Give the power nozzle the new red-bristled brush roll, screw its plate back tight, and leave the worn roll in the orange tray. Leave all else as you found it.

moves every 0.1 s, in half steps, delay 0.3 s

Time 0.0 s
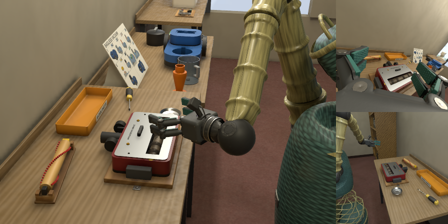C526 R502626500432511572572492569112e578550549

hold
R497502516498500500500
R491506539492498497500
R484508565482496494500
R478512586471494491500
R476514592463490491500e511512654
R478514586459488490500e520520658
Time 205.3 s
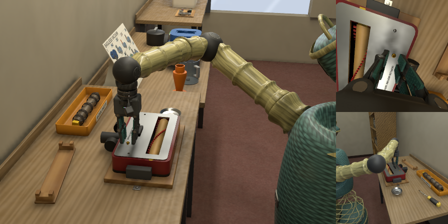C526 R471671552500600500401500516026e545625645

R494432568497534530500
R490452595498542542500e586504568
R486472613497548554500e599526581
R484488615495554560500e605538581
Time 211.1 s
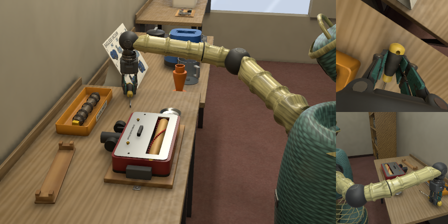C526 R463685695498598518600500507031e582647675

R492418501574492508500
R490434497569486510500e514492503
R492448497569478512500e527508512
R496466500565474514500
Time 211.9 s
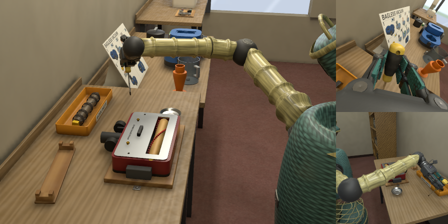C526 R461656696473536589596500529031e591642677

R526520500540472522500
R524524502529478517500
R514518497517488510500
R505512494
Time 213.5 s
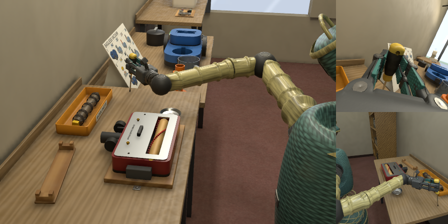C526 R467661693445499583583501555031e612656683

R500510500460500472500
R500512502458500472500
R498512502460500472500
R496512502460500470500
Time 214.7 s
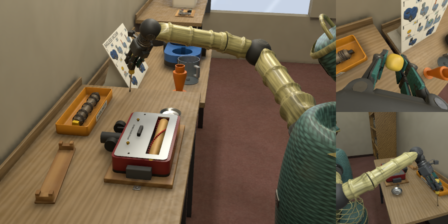C526 R467659693469583546583500555031e599639678

R496516504470500477500
R498516502479500484500
R498516502489500491500
hold
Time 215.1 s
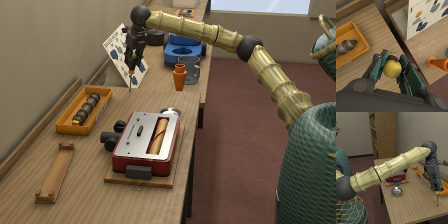C526 R466658694486597521584500555031e588635674

hold
R500516502502500502500
R500514502504500502490
R498514502504500502500
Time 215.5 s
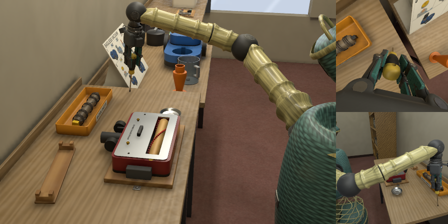C526 R466658694490598515584500555031e586634673

R498512504
R498504502
R500492504
R500470502
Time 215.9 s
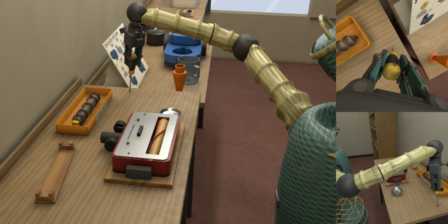C526 R466658693489598517584500555031e587634673

R500446496500498500500
R501432494502486498500
R499426492505470494500
R501416488505450490500
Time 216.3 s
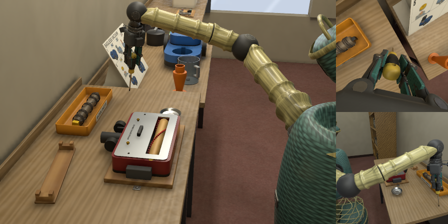C526 R466655695489598516583500555031e586632672

R502404478505430488500
R504410456507414487500
R506426434507404485500
R507452418508398483500e508456481
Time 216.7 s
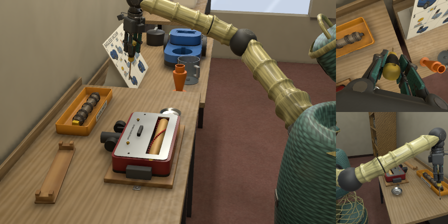C526 R466635693490598515558494581031e582624667

R509478414507396485500e522442482
R511494417505396484500e521458488
R511500417503396484500e515470489
R507502416503394484500e509480491
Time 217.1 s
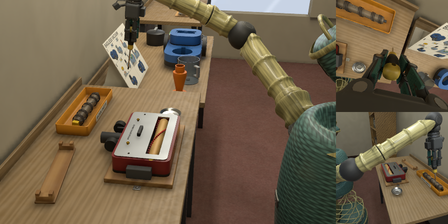C526 R467624678491599514495486599031e583613663

R509500414503394486500e501490494
R509500414501394488500e503482490
R507500418501396488500e501480488
R507498418501394488500
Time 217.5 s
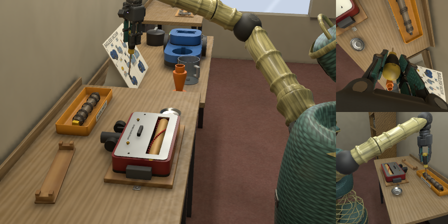C526 R469624660493599511425488565031e585609661

R507500418501394490500
R507502418501394490500e495488490
R509500416501394492500e493480485
R510496411501392492500
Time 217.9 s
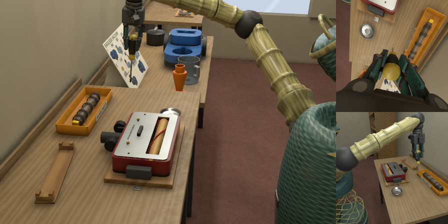C526 R470624643495600507400496492031e584606659

R510498411499394492500e481496488
R508502408499394494500e486482481
R509500400497394494500e482482478
R511498395496402496500e473492482
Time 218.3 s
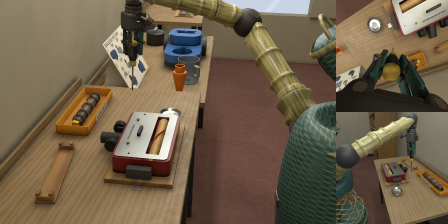C526 R472624622497600505445502417031e581603656

R509506398498412496500
R508518410498426496500
R507526424496442498500
R506530450496462500500
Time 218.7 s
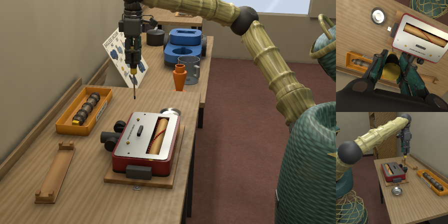C526 R473625600499600502516502401031e576601652

R504530478498478500500
R501518494
hold
R500498498500500500500
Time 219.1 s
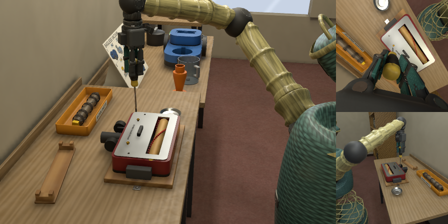C526 R474630589499600500545501411031e572603651

hold
hold
R506506505500500502500
R511510509498500502500
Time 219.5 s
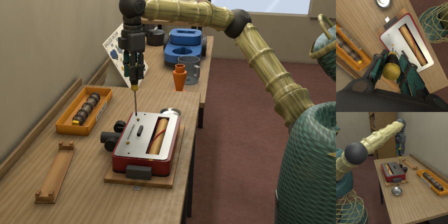C526 R474631588500600500547500412031e572603652

R513510511498500502500
R509508509498500502500
hold
R502502500
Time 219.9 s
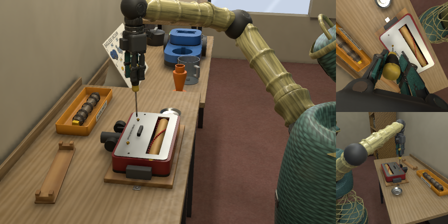C526 R476633590499600499547500412031e574605654

R500508500
R500516500
R500512500
hold
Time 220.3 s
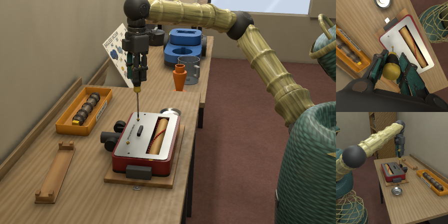C526 R477634591498600499548500412031e575606655

hold
hold
hold
R500508498502500496500
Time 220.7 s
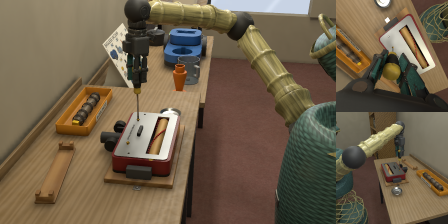C526 R477636591498600499547500412031e575607656

R500508498505500492500
hold
R500508502500500496500
R502508502500500498500
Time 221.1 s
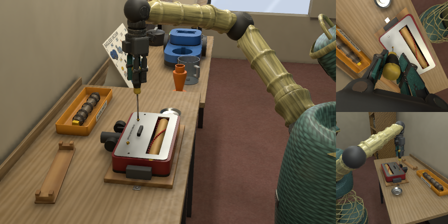C526 R477636590499600500547500412031e574606655

hold
hold
hold
R500508502500526498500
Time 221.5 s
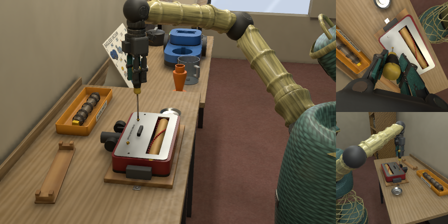C526 R477636591499600499547500412031e575606655

R500508502500556498500
R502508500502582496500
R502506498502598496500
R504506498502604498500
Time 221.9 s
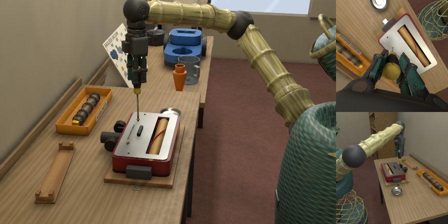C526 R477636591499600499529499404031e575605655

R504506498500606498500
R502506498500606496500
R500506498500606496500
R502506496500608498500
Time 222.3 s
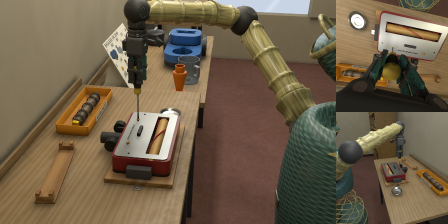C526 R478636591499600500446499416031e579599652

R502506496500610498500
R500506496498610498500
R500506496498610498500e519458472
R500506496500612500500
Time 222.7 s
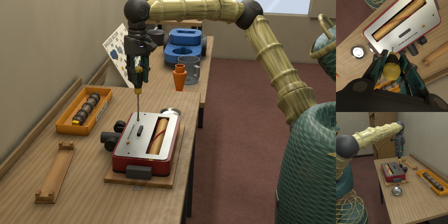C526 R478636591499600501404499471031e582592648

R501506494500612500500
R496508496500610498500
R496508496500612498500
R496508496500610500500
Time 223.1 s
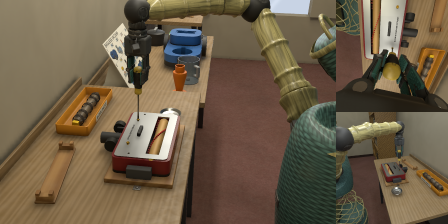C526 R478636590500600500420500559031e586583641

R498508498500610500500e521450448
R496508498500612500500
R496508498500612500500
R496508498502612498500
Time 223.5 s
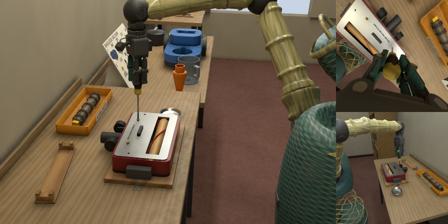C526 R478636590500600500479500598031e590573632

R496508500500610500500
R496508500500610500500e509452418
R496508500500612500500
R496508500502612498500
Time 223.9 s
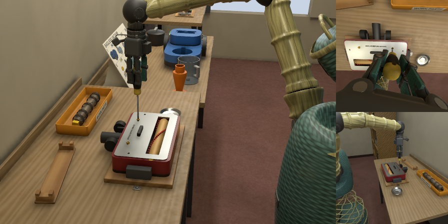C526 R477636590500600499566501575031e593562618

R496508500502608498500
R498508502502580500500
R498508500502534500500
hold
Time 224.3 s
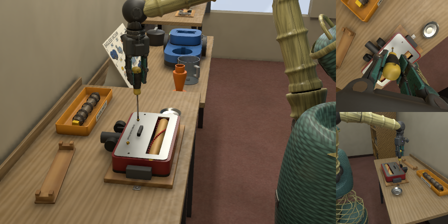C526 R477636590500600499599500512031e594553599

hold
R500498500
R502488500502496500500e506504519
R502486498502472500500e505518553
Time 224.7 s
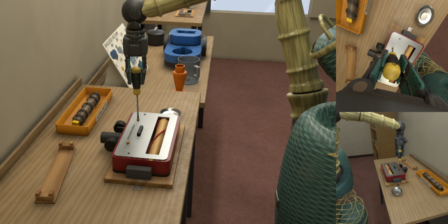C526 R477636590500600499600500497031e593552595

R502492498500446502500
R500500500498436500500
R500500498498422500500
R502500496500402500500
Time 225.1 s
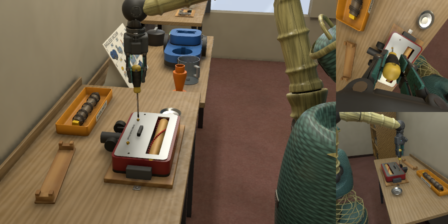C526 R477634590500600500598500518031e594555604

R504500498500390500500e489544575
R502500498498388500500
R502498498498388500500
R502498500500386500500
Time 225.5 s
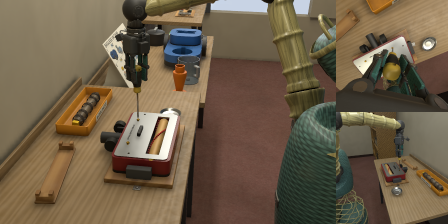C526 R477634590500600500564500577031e593563620

R504500500500386500500e483548555
R502500498500386500500
R502500498498386500500
R502500502498386500500
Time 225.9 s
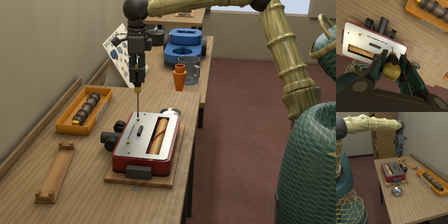C526 R478634590500600500473500596031e589574634

R502500502498388500500
R502498500500390500500e483538529
R500500500500396500500
R500500500500404500500
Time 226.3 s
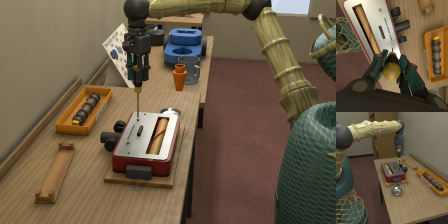C526 R478634590500600500415500552031e585585643

R500500502500410500500e491522513
R498500502500404500500e493516511
R498498500500396500500
R498498500500392500500
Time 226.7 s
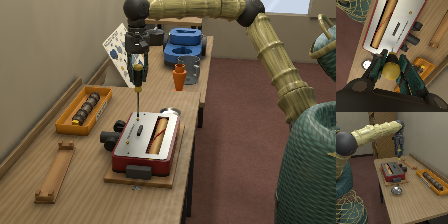C526 R478634591500600500402500481031e582592648

R498500502500392500500
R498500500498392500500
R498502498500392500500
R498508498500420500500
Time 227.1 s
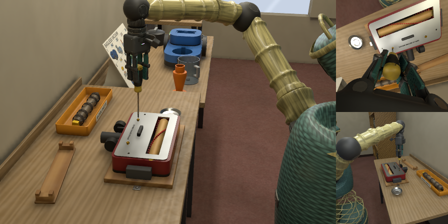C526 R478634591500600500445500416031e579598651

R498512498500464500500
R500510498500510500500
R502506498500544500500
R504502498500570500500
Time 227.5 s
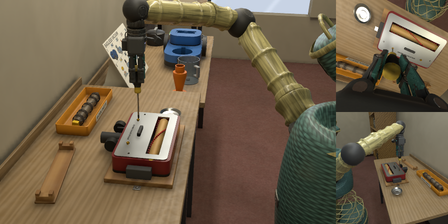C526 R477636591500600500499500400031e576603654

R502502498500594498500
R502502498500606498500
R502502496500608498500
R502502496500604498500e520464480
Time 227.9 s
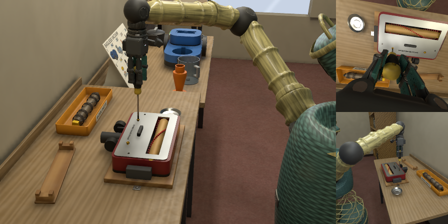C526 R477636591499600500451500413031e578600653

R502502496500596500500e513476485
R502502496500594500500
R500502498500600498500
R500502496500606498500
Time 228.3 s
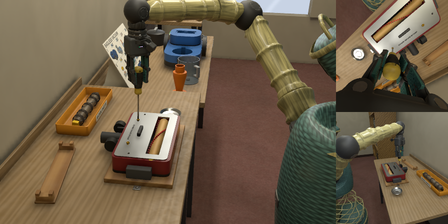C526 R478636590499600500402500480031e582593649

R501502494500606500500
R500504496500608500500
R498504498500608498500
R496504498500608498500
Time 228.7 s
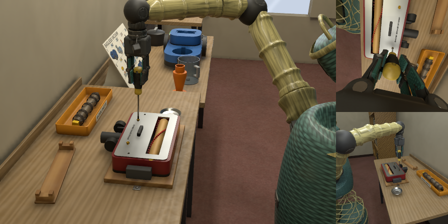C526 R478636590500600500412500547031e585586644

R498504496502608498500
R498504498502608500500
R498504498500606498500
R496504498500608498500
